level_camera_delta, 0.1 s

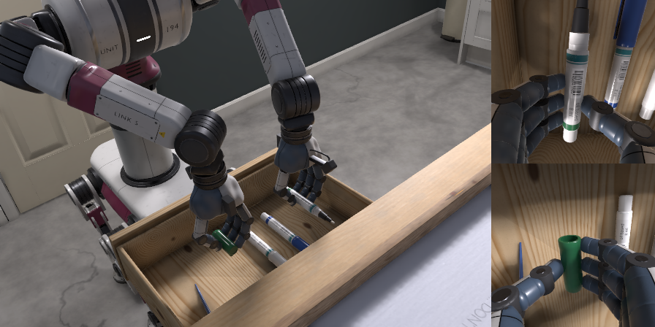R -108 641 645, 3 100 1, 80 -3 60, 16, tips 0 -18 144, 23 15 146, 0 15 146, -23 15 146. L 41 655 771, -3 100 -2, -80 -3 -60, 13, tips 0 16 144, 23 -15 146, 0 -15 146, -23 -15 146. Camera 716, -6 59 81, 99 11 0

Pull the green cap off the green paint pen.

R500534501499500504485t500531483i500483493m500483493r500483493 L500528500502499497487t500470483i500519491m500519491r500518492
